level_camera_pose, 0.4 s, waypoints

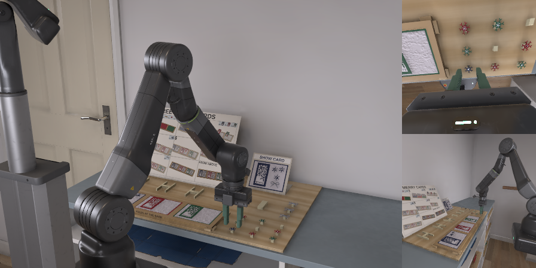R 92 709 1312, 0 100 0, 89 0 -45, 34. Base. Camera 756, 0 30 95, 100 2 0
R523677578500600500589500455034 B500500500

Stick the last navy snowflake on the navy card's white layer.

R523681578
